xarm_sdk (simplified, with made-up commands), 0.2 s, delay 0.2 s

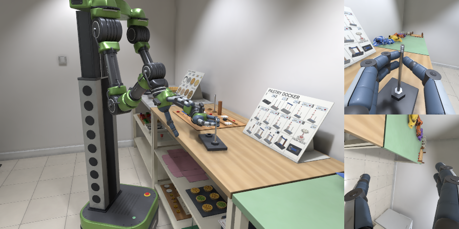R 533 -537 227, 74 -50 -45, 37 -25 89, 126, tips 0 -75 146, 12 74 147, -12 74 147. L 643 -240 126, 73 -69 1, -69 -73 -2, 4, tips 0 10 146, 12 -11 147, -12 -11 147. Base. Camera 691 -1395 482, -22 94 -26, 97 23 1
right.set_servo_cartesian([532.8, -537.2, 226.6, 116.9, 0.1, 55.6])
right.set_gripper_position(850)
right.move_thumb(0.0, -74.9, 145.6)
right.move_index(11.5, 73.7, 146.7)
right.move_middle(-11.5, 73.7, 146.7)
left.set_servo_cartesian([643.2, -240.2, 126.4, -63.2, -88.7, -160.3])
left.set_gripper_position(27)
left.move_thumb(0.0, 9.9, 146.1)
left.move_index(11.5, -11.4, 146.7)
left.move_middle(-11.5, -11.0, 146.5)
base.move(0.0, 0.0, 0.0)

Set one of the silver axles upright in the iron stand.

right.set_servo_cartesian([532.9, -537.1, 226.7, 116.9, 0.1, 55.6])
right.move_index(11.5, 73.6, 146.8)
right.move_middle(-11.5, 73.6, 146.8)
left.set_servo_cartesian([621.8, -203.8, 132.9, -71.2, -88.8, -151.8])
left.set_gripper_position(92)
left.move_thumb(0.0, 15.3, 146.4)
left.move_index(11.5, -16.6, 146.9)
left.move_middle(-11.5, -16.3, 146.7)
base.move(0.1, 0.1, 0.0)
